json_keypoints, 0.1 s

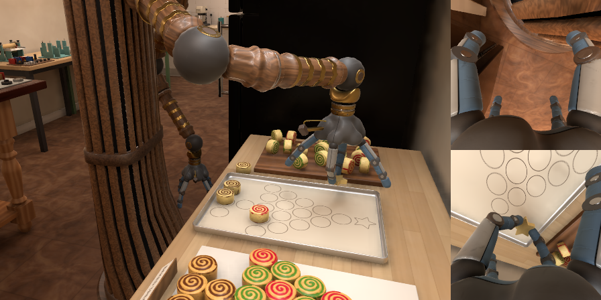R 646 -292 976, -1 0 -100, 31 95 0, 24, tips 0 -21 179, 135 0 166, 0 22 179, -135 0 166. L 65 298 524, -1 0 -100, -47 -88 0, 195, tips 0 110 179, 110 0 179, 0 -110 179, -110 0 179. Base. Camera 540 -1284 1442, -19 91 -38, 98 20 0
{"right": {"points": [647.5, -292.3, 1096.4, 639.7, -312.9, 976.4, 653.2, -270.9, 976.4], "thumb": [0.0, -21.4, 179.1], "index": [134.6, 0.0, 166.3], "middle": [0.0, 22.3, 179.0], "ring": [-134.9, 0.0, 166.1]}, "left": {"points": [66.1, 297.7, 644.2, 15.0, 202.5, 524.6, 115.7, 392.9, 523.9], "thumb": [0.0, 109.7, 178.9], "index": [109.7, 0.0, 178.8], "middle": [0.0, -109.8, 178.8], "ring": [-109.8, 0.0, 178.8]}, "base": [0.0, 0.0, 0.000]}

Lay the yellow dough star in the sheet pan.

{"right": {"points": [685.3, -337.0, 1092.3, 682.1, -351.4, 972.4, 687.8, -322.9, 972.3], "thumb": [0.0, -17.7, 177.1], "index": [134.5, 0.0, 166.4], "middle": [0.0, 17.4, 177.0], "ring": [-135.0, 0.0, 166.0]}, "left": {"points": [66.3, 297.8, 644.0, 15.2, 202.6, 524.3, 115.9, 393.0, 523.7]}, "base": [0.0, 0.1, 0.000]}
